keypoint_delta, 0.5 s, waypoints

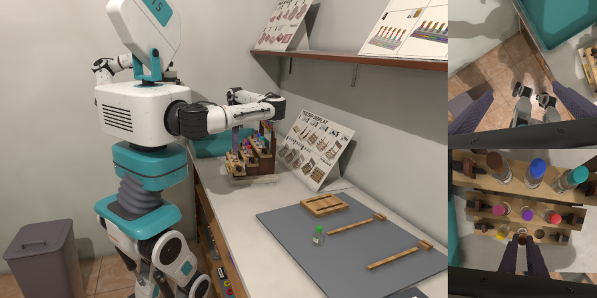R 49 478 1252, 0 100 -1, 14 0 -99, 17. L -294 291 1369, 0 100 0, 99 0 -15, 128. Base. Camera 1407, 0 36 93, 100 1 0

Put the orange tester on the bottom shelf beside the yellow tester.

R500506499502499484497500517 L500500500 B500500500
